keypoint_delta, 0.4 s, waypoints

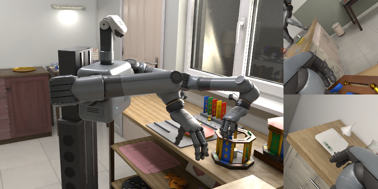R 174 439 909, 1 100 0, 66 0 -75, 96, tips 17 -13 122, 29 106 123, 6 107 125, -18 107 121. L 396 517 1205, -6 100 -7, 75 9 65, 20, tips 17 -27 123, 25 -64 124, 6 -64 125, -13 -41 63. Base. Camera 665, 1 27 96, 100 -2 0

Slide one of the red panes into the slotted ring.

R501500500 L501485502497499496504500502t500498500i500500500m500500500r500501503 B500500500
